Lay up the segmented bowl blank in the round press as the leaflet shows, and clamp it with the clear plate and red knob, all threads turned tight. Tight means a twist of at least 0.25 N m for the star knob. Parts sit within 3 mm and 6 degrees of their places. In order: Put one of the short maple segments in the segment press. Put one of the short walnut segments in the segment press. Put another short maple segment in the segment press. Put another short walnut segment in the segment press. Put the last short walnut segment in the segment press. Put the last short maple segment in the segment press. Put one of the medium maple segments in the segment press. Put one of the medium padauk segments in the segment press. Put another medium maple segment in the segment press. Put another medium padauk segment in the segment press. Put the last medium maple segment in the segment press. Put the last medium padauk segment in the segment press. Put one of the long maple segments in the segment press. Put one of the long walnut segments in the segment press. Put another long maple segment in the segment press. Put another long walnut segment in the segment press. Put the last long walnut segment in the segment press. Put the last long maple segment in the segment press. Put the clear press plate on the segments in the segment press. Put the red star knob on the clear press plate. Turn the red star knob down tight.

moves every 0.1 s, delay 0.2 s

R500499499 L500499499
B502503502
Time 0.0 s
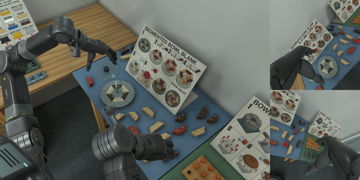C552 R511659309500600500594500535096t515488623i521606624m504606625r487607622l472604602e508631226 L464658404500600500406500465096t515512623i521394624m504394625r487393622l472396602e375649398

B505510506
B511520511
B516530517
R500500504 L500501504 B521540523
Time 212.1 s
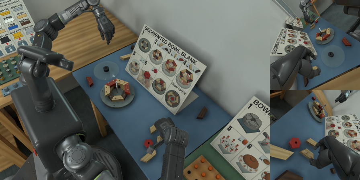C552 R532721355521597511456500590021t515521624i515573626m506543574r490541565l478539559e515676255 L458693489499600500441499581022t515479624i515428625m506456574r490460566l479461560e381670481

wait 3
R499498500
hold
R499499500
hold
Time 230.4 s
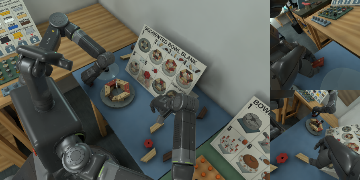C552 R525702369500600500438500578021t515522624i515573625m506544574r490540566l479539559e529671279 L434729444491596527591497541011t515473624i516437625m507456568r490460560l479461554e403659478

L500482499m500500497r500499498l500499499
L500475498500499500500
L504472492500496500500e501485496
L512472483500491500500t502485496m500499499r500499499l500499499
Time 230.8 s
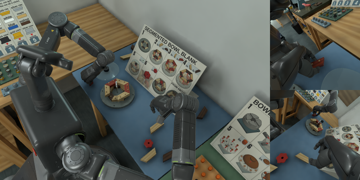C552 R525702369500600500438500578021t515522624i515573625m506544574r490540566l479539559e529671279 L434726444491596527591497541011t515473624i516437625m507456565r490459558l479460552e402658478

L519476475500488500500
L523482469500485500500e525487489
L523485467500484500500r499499499
L522486467500484500500
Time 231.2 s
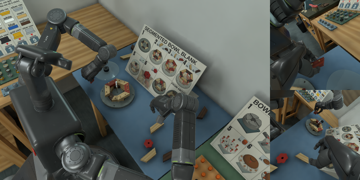C552 R525702369500600500438500578021t515522624i515573625m506544574r490540566l479539559e529671279 L439714437488596525586497550011t515472624i516437625m507455563r490458557l478459551e406652475

L522487467500484499500e523491487
L522487468500484499500
L524489469500484499500e521491486
L526494472499485500500
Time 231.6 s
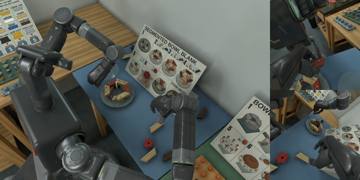C552 R526702369500600500438500578021t515522624i515573625m506544574r490540566l479539559e529671279 L449708424483596523572497569011t515472624i516437625m507455563r490457556l478458551e417647470

L527500475499485500500e521498487
L526506478500485500500
L523509483500486499500
L518512488500489499500e513517499
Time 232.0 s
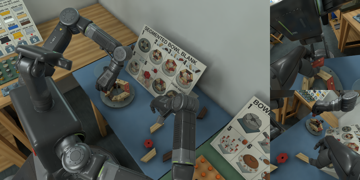C552 R526702369500600500438500578021t515522624i515573625m506544574r490540566l479539559e529671279 L458705413478596519558497582011t515472624i516437625m507455563r490457556l478458551e426645464

L512514495500493499500
L507516501
L503513503
R498499500 L500509503
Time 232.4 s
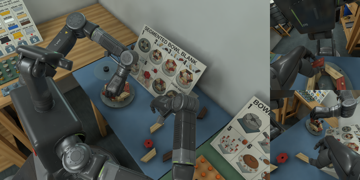C552 R526702369500600500438500578021t515522624i515573625m506544574r490540566l479539559e529671279 L468711406475596515541497591011t515472624i516437625m507455563r490457556l478458551e432650463

L499504502
hold
hold
hold
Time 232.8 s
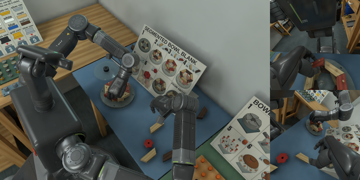C552 R525702369500600500438500578021t515522624i515573625m506544574r490540566l479539559e529671279 L470715407476596514541497591011t515472624i516437625m507455563r490457556l478458551e433653463

L499500501
L500501501
L500502501
L499502501499500499500
L499502502t503485496i501513496
